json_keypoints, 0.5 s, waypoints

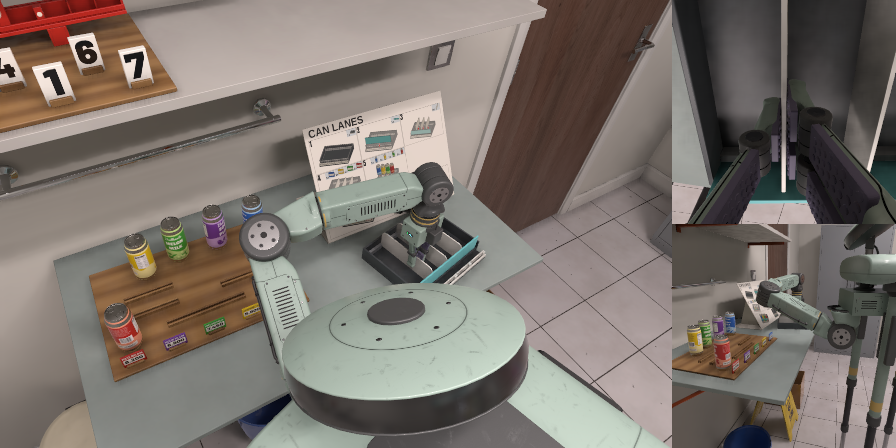R 390 -445 48, 0 -1 -100, -4 -100 1, 2. Base. Camera 20 252 948, 47 -51 -72, -71 -71 4
{"arm": {"points": [390.0, -444.3, 167.8, 390.7, -434.0, 47.7, 389.7, -456.1, 47.9]}, "base": [0.0, 0.0, 0.000]}

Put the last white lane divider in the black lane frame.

{"arm": {"points": [389.5, -445.1, 161.8, 390.9, -428.5, 41.8, 389.5, -461.6, 41.8]}}
